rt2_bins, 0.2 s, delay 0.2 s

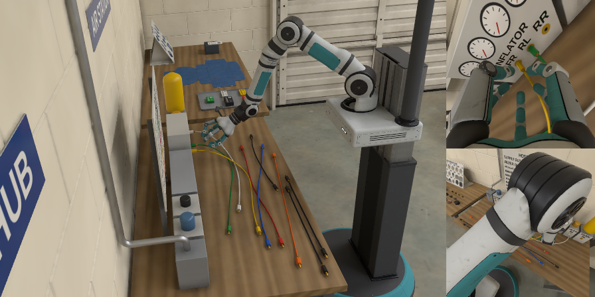R 690 -223 112, 82 0 -58, -55 27 -79, 47, tips 0 -30 146, 29 -9 147, 20 28 147, -18 25 146, -29 -9 147. Base. Camera 805 1659 1118, -9 -87 -49, -99 13 -5

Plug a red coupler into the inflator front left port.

0 107 122 131 139 150 98 183 128 128 128 128 128 128 128 128 128 128 128 128 128 128 128 128 128 128
